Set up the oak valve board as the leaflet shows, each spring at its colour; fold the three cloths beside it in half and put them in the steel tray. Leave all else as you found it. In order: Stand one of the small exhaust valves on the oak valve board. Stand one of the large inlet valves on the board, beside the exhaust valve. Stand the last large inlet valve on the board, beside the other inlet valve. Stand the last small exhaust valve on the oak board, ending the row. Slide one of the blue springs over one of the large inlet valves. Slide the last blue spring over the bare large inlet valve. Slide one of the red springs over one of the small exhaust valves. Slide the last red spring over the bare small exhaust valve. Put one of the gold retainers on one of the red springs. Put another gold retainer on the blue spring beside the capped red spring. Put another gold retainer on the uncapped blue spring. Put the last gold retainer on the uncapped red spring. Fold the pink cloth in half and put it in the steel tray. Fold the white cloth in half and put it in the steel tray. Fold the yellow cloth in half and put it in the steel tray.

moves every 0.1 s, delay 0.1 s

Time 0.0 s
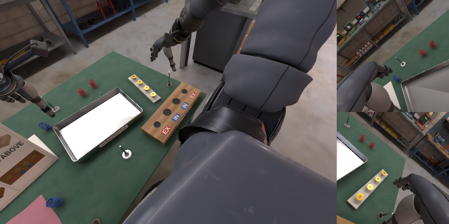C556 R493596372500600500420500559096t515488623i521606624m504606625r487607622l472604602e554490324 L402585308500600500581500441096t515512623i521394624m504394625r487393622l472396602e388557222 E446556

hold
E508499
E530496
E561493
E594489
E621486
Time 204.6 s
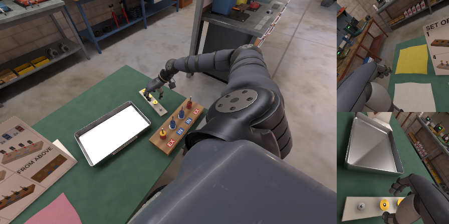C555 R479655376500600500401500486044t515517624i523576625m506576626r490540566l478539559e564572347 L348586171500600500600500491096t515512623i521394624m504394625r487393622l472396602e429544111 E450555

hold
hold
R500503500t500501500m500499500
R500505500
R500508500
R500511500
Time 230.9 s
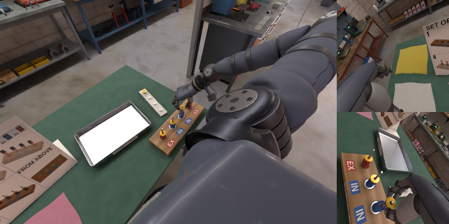C555 R517641350500600503400501493022t514527624i524563625m506565626r490543557l479541552e594540327 L348586171500600500600500491096t515512623i521394624m504394625r487393622l472396602e429544111 E450555

R500506500
R500505500
R500505500
R500506500
R500506499
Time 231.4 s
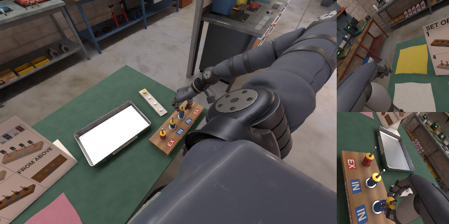C555 R517644350500600502400501493022t514527624i524563625m506565626r490543557l479541552e593542328 L348586171500600500600500491096t515512623i521394624m504394625r487393622l472396602e429544111 E450555

R500505499
R500505500
R500506500
R501506500
R500505500
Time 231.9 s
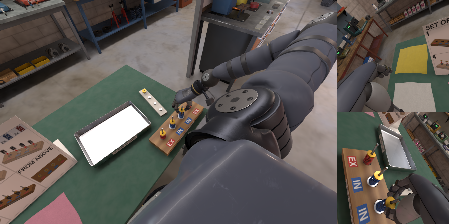C555 R517647350500600502400501493022t514527624i524563625m506565626r490543557l479541552e592544329 L348586171500600500600500491096t515512623i521394624m504394625r487393622l472396602e429544111 E450555

R500503500
hold
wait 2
R500500500
R500501500
R500502500
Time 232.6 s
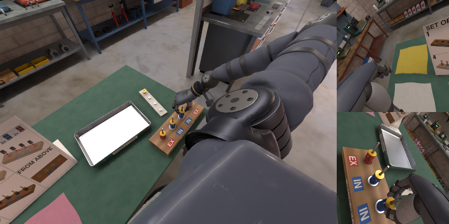C555 R517648350500600503400501493022t514527624i524563625m506565626r490543557l479541552e592544330 L348586171500600500600500491096t515512623i521394624m504394625r487393622l472396602e429544111 E450555

R500502500
R500503500
R500503500
R500502500
R500501500
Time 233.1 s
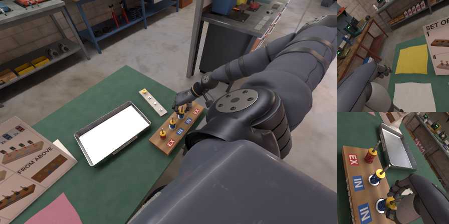C555 R517650350500600502400501493022t514527624i524563625m506565625r490543557l479541552e591545330 L348586171500600500600500491096t515512623i521394624m504394625r487393622l472396602e429544111 E450555

R500501500
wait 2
Rt501505499i499497499m500497499
Rt500501500i500499500m500499500
Rt500499500i500501500m500501500
Rt500498500i500503500m500503500
Rt500497500i500504500m500504500
Rt500495500i500507500m500506500r500500501l500500501
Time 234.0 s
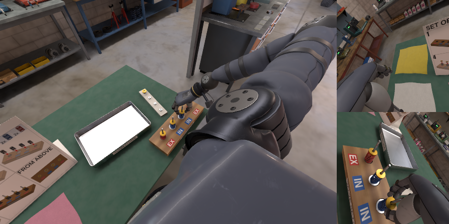C555 R517650350500600502400501493027t514524624i524565625m506567626r490543557l479541552e591545330 L348586171500600500600500491096t515512623i521394624m504394625r487393622l472396602e429544111 E450555

Rt501492500i500511500m500509500r500500502l500499504
Rt501494500r500497504l500499503
Rr500499503l500500503
Rt500499500l500500503
Rr500500502l500500502
Rr500500502l500500502
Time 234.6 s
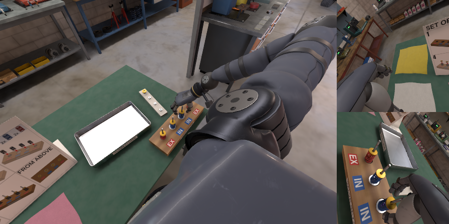C555 R517650350500600502400501493044t515517624i524576625m506576626r490541562l478540557e591545330 L348586171500600500600500491096t515512623i521394624m504394625r487393622l472396602e429544111 E450555

Rr500500502
Rr500500502l501500501
Rr500500502
hold
Rr500499501l500499501
R500498500r500499501
R500491500
R500482500r500500501l501500500
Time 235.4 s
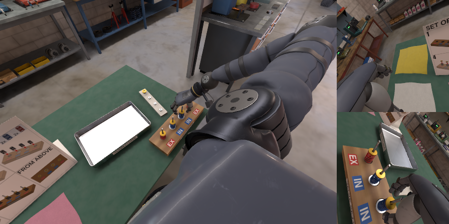C555 R517647350500600502400501493044t515517624i524576625m506576626r490540566l478539560e591544330 L348586171500600500600500491096t515512623i521394624m504394625r487393622l472396602e429544111 E450555

R500472500
R498467502
R491469507499501500500
R482476514499503500500
R474485523499504500500
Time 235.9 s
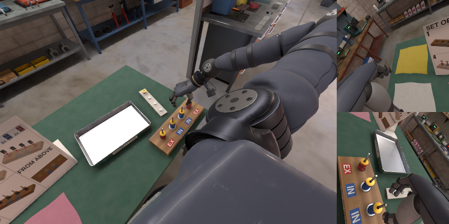C555 R513633353501600502400501495044t515517624i524576625m506576626r490540566l479539559e593539327 L348586172500600500600500491096t515512623i521394624m504394625r487393622l472396602e429544111 E450555

R468493528499504501500
R467502530500504501500
R468509529500504500500
R468511528500503500500
R468512528500503500500
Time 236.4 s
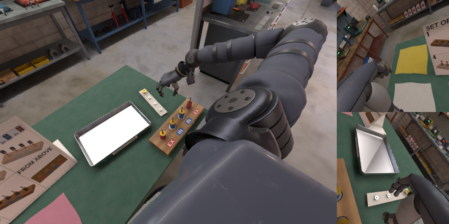C555 R495634368500600500400500502044t515517624i524576625m506576626r490540566l479539559e583552338 L348586171500600500600500491096t515512623i521394624m504394625r487393622l472396602e429544111 E450555

R468512529500503500500
R468512529500503500500
R468513529501503500500
R468513529501503501500
R468512528500503501500
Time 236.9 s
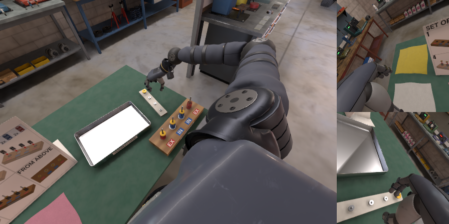C555 R478641384500600500400500507044t515517624i524576625m506576626r490540566l479539559e566568347 L348586171500600500600500491096t515512623i521394624m504394625r487393622l472396602e429544111 E450555

R468512528501503500500
R468512529501503500500
R471514526
R479518519501502500500
R487520512
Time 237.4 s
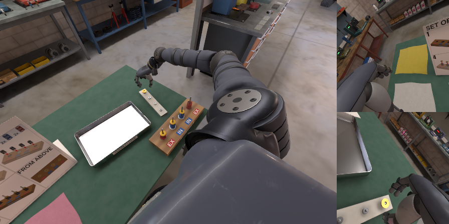C555 R462649398500600499401500512044t515517624i524576625m506576626r490540566l479539559e545580350 L348586171500600500600500491096t515512623i521394624m504394625r487393622l472396602e429544111 E450555

R494518506
R497513502
R499506501
R500501500500500500500
R500500500
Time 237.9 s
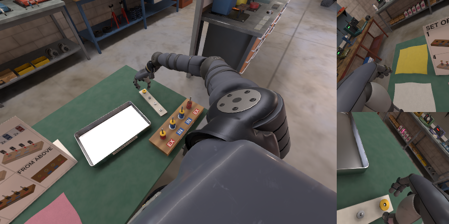C555 R460655400500600500401500512044t515517624i524576625m506576626r490540566l479539559e540583350 L348586171500600500600500491096t515512623i521394624m504394625r487393622l472396602e429544111 E450555

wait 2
R500502500t500501500i500499500m500499500
R500505500
R500508499
R500511499t500501500
R501512500
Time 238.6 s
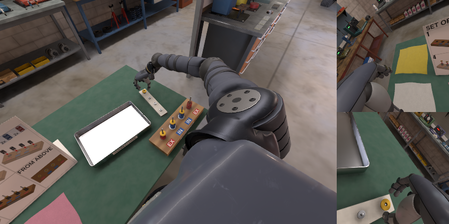C555 R460658400500600500401500512043t515518624i524575625m506575626r490540566l479539559e539585349 L348586171500600500600500491096t515512623i521394624m504394625r487393622l472396602e429544111 E450555

R501511500e496502500
R500508500
R499505500
hold
hold
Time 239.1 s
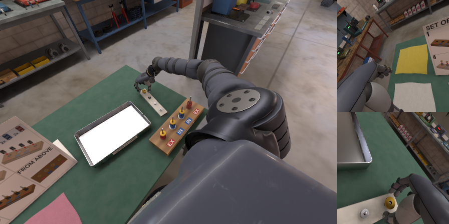C555 R460662400500600500401500512042t515518624i524575625m506575626r490540566l479539559e537586349 L348586171500600500600500491096t515512623i521394624m504394625r487393622l472396602e429544111 E450555

R501500500
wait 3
Rt500505500i500495500m500495500
hold
Rt500505500i500495500m500494500
Rt500504500i500495500m500494500
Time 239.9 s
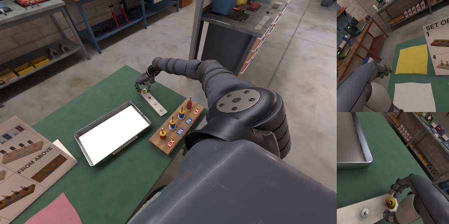C555 R460662400500600500401500512033t515523625i524571625m506570626r490540566l479539559e538586349 L348586171500600500600500491096t515512623i521394624m504394625r487393622l472396602e429544111 E450555

Rt500504500i500495500m500495500
Rt500504500i500495500m500494500
Rt500505500i500495500m501494500
Rt500501500i500495500m501499500
Ri500495500m500500499
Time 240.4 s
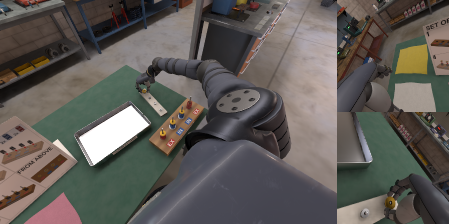C555 R460662400500600500401500512023t515526625i524564626m507564626r490540566l479539559e538586349 L348586171500600500600500491096t515512623i521394624m504394625r487393622l472396602e429544111 E450555

Rt500506498i499499499m500496498
Rt501511498i499498499m499494498r500500498l500500498
Rm500495499r500500497
Rt501509498l501500497
Rt500508498i499496499r500500497
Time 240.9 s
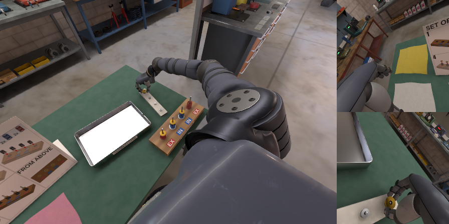C555 R460662400500600500401500512022t516527625i524564626m506564626r490540563l479539557e538586349 L348586171500600500600500491096t515512623i521394624m504394625r487393622l472396602e429544111 E450555

Rr500500497l501500498
Rm500494498l500500498
Rr500500497l500500498
hold
Rr500501498l500501498
hold
Rt500509498r500501498
Rr500501498l500501499
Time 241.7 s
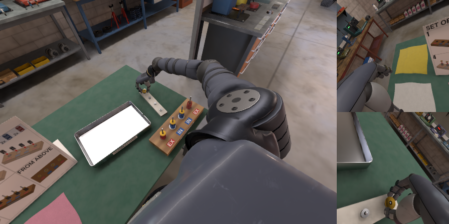C555 R460662400500600500401500512022t515527625i523564625m507564626r490541558l479541553e538586349 L348586171500600500600500491096t515512623i521394624m504394625r487393622l472396602e429544111 E450555

Ri500496499
Rr499501499l500501499
Rt500510498r499501499
hold
Rr500501499l500500499
R500497500
R500492500m499494498
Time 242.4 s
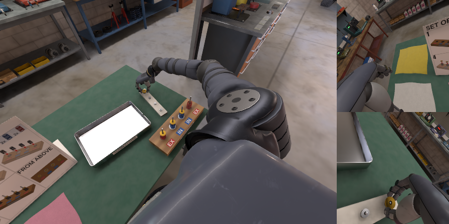C555 R460662400500600500401500512022t515527625i524563625m507564626r490543556l478542551e538586349 L348586171500600500600500491096t515512623i521394624m504394625r487393622l472396602e429544111 E450555

R502486499t500511498
R506482497t500511497
R513482494
R521484490500499500500
R527486488
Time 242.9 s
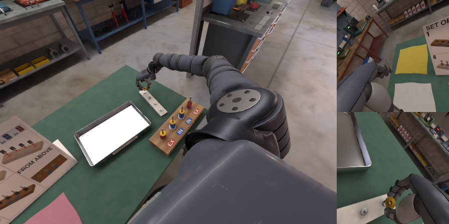C555 R464654398500600500401500512021t515527624i524564625m506564626r490543556l478542551e548580350 L348586171500600500600500491096t515512623i521394624m504394625r487393622l472396602e429544111 E450555

R528487488
R527487488
R527487487
R527487487500499500500
R527487488
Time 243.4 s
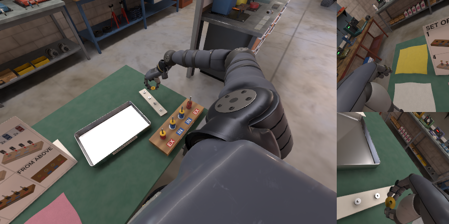C555 R479647391500600500401500511021t515527624i524564625m506564626r490543556l478542551e565571347 L348586171500600500600500491096t515512623i521394624m504394625r487393622l472396602e429544111 E450555

R528487488
R528487487t501510498i499495499m500493497
R527487487
R527487488
R527487488
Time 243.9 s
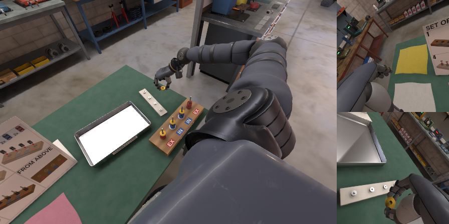C555 R494640384500600501401500511021t515527625i524563626m506563625r490543556l478542551e579558341 L348586171500600500600500491096t515512623i521394624m504394625r487393622l472396602e429544111 E450555

R527487487500499500500
R527487487
R528487488e515476486
R528488487e515477484
R528489487e514478483
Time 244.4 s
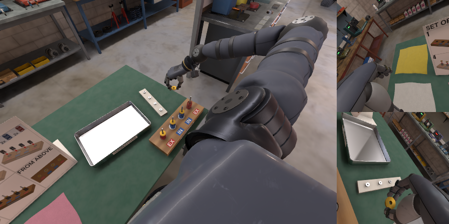C555 R509632377500600501401500510021t515527625i524563626m506563625r490543556l478542551e588544333 L348586171500600500600500491096t515512623i521394624m504394625r487393622l472396602e429544111 E450555

R528492486499499500500e513481483
R528497484e512484483
R526500484e512488483
R522501487500499499500
R517501490
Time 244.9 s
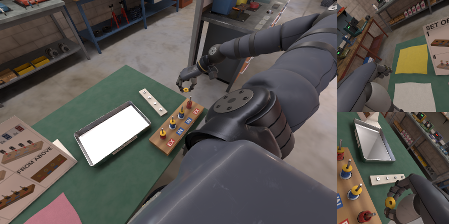C555 R525630369500600501400500509021t515527625i524563626m506563625r490543556l478542551e595535324 L348586171500600500600500491096t515512623i521394624m504394625r487393622l472396602e429544111 E450555

R512501492
R507500495
R503500498
R501500500
hold
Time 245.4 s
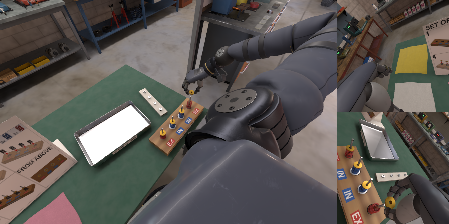C555 R529630366500600501400500508021t515527625i524563626m506563625r490543556l478542551e596534321 L348586171500600500600500491096t515512623i521394624m504394625r487393622l472396602e429544111 E450555

hold
R500501500
R500503500
R500506501499500500500
R500507501
R500508500499500500500
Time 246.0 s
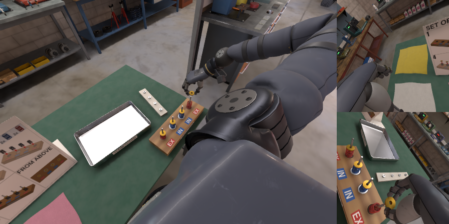C555 R529632366500600500400500508021t515527625i524563626m506563625r490543556l478542551e596535323 L348586171500600500600500491096t515512623i521394624m504394625r487393622l472396602e429544111 E450555

R500507500499500500500
R500505500t499511497i499495498m500494498
R500504500
hold
hold
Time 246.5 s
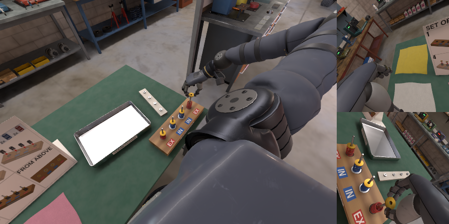C555 R529635366500600499400500508021t514527624i524563625m506564626r490543556l478542551e595537324 L348586171500600500600500491096t515512623i521394624m504394625r487393622l472396602e429544111 E450555

hold
hold
R500500499t502511498i499496499
R500501499
R500502499
R500503500
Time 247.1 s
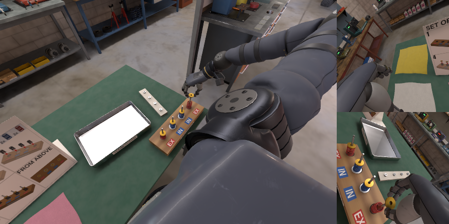C555 R529635366500600499400500508021t515527625i524563625m506563626r490543556l478542551e595537324 L348586171500600500600500491096t515512623i521394624m504394625r487393622l472396602e429544111 E450555

R500503500
R500503500
R500503500
R500503500
R500503500
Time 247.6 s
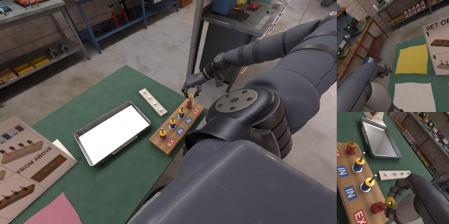C555 R529637366500600499400500508021t515527625i524563625m506563626r490543556l478542551e595538325 L348586171500600500600500491096t515512623i521394624m504394625r487393622l472396602e429544111 E450555

R500503500
R500502500
R500502499
hold
hold
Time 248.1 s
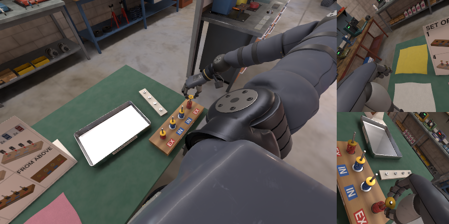C555 R529638366500600499400500508021t515527625i524563625m506563626r490543556l478542551e595539325 L348586171500600500600500491096t515512623i521394624m504394625r487393622l472396602e429544111 E450555

hold
R500501500
R500504500
R500506501
R500506501
R500505500
R500505500
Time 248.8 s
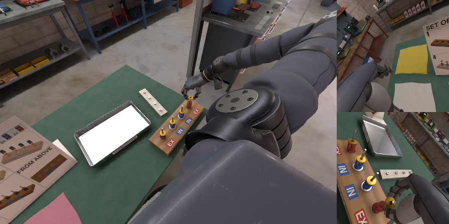C555 R529641366500600499400500508021t515527625i524563625m506563626r490543556l478542551e594540326 L348586171500600500600500491096t515512623i521394624m504394625r487393622l472396602e429544111 E450555

R500505500
R500506500
R500506500
R500506500
R500505500
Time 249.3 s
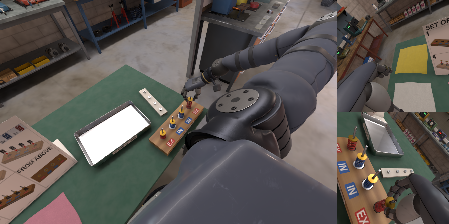C555 R529644366500600499400500508021t515527625i524563625m506563626r490543556l478542551e593542327 L348586171500600500600500491096t515512623i521394624m504394625r487393622l472396602e429544111 E450555

R500505500
R500505500t500509498m501495498
R500505500t500505499i500498500
R500504500t500503499i500499500m500498500
Rt501504499i500498500
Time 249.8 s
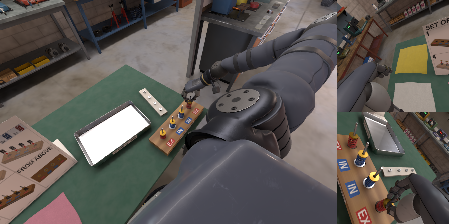C555 R529647366500600499400500508008t515536623i523559624m507558624r490543556l478542551e593543328 L348586171500600500600500491096t515512623i521394624m504394625r487393622l472396602e429544111 E450555

hold
Rt501504499i500497499m500498499
R500500500
Rt500504499m500498500
hold
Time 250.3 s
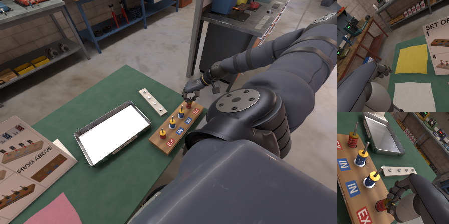C555 R529647366500600499400501508004t516538622i524559624m506555623r490543556l478542551e593543328 L348586171500600500600500491096t515512623i521394624m504394625r487393622l472396602e429544111 E450555

Ri499497499
Ri499496499m500499500
Rt500502500i500497500
Rt500501500i500499500m500500499
R500500501t500499500i500502500m500502500
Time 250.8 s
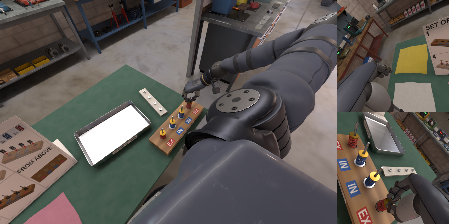C555 R529647366500600499400500508003t515538623i524558625m506554623r490543556l478542551e593543328 L348586171500600500600500491096t515512623i521394624m504394625r487393622l472396602e429544111 E450555

Rt500497500i500504500m500503500
Rt500496500i500505500m500504501
Rt500494500i500506500m500508501r500500501l500500501
Rt500483501i500512500m500516501r500499502l501499504
Rt500485501m500515501r500498506l500499503
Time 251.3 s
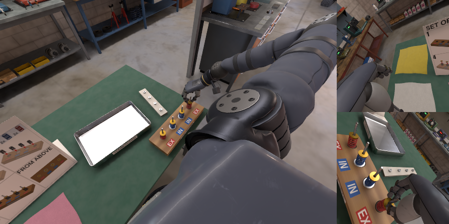C555 R529647366500600499400500508015t515533623i524564625m506561624r490543557l478542551e593543328 L348586171500600500600500491096t515512623i521394624m504394625r487393622l472396602e429544111 E450555

Rt500490501m500512501r500499504l501498505
Ri500503501m500505501l500500503
Rt500499501r500498503l500500503
Rr500498504l500500502
hold
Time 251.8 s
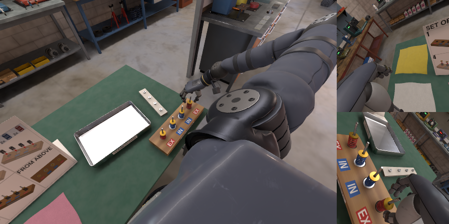C555 R529647366500600499400500508040t515519624i524574626m506575626r490539563l478540557e593543328 L348586171500600500600500491096t515512623i521394624m504394625r487393622l472396602e429544111 E450555

R500498500m500499500r500500502l501500501
R500493500r500501501l501500501
R500487500r500501501
R500481499l500499501
R500475500
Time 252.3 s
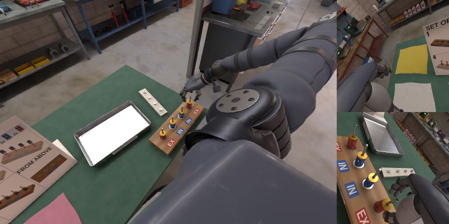C555 R529643366500600499400500508040t515519625i524574626m506574625r490540566l479540559e594540326 L348586171500600500600500491096t515512623i521394624m504394625r487393622l472396602e429544111 E450555

R499472500
R495473502
R487478507
R481483511
R479488512
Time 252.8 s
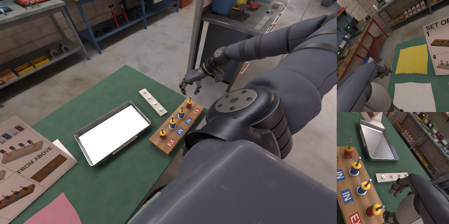C555 R524628369500600499400500508040t515519625i524574626m506574625r490540566l478539560e594536325 L348586171500600500600500491096t515512623i521394624m504394625r487393622l472396602e429544111 E450555

R482491510
R488493507
R493495504
R497497502
hold
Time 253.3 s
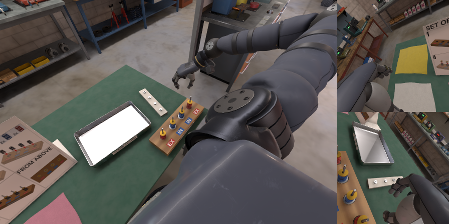C555 R518625372500600499400501508040t515519625i524574626m506574625r490540566l478539560e592538328 L348586171500600500600500491096t515512623i521394624m504394625r487393622l472396602e429544111 E450555

hold
R500501500
E508500
E527499
E555497
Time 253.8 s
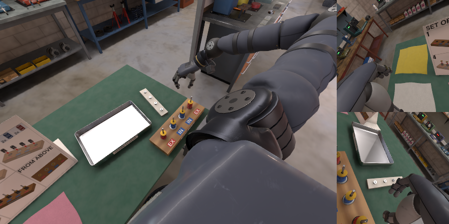C555 R523625372500600499401500512040t515519625i524574626m506574625r490540566l478539560e596538324 L346586177500600500599500487096t515512623i521394624m504394625r487393622l472396602e425544114 E452555

E585496
E613494
E636493
E652492
E662492
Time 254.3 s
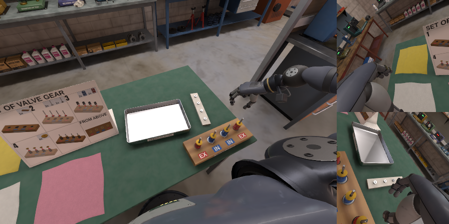C553 R601626332500600499425500567040t515519625i524574626m506574625r490540566l478539560e634539251 L345586273500600500574500433096t515512623i521394624m504394625r487393622l472396602e373545176 E487553

E663492
E657492
E644493
E624494
E597495
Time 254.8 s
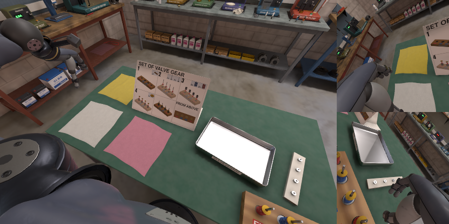C551 R645627222499600500499500600040t515519625i524574626m506574625r490540566l478539560e608539143 L429587372500600500500500400096t515512623i521394624m504394625r487393622l472396602e377546286 E535551

E566496
hold
hold
hold
hold
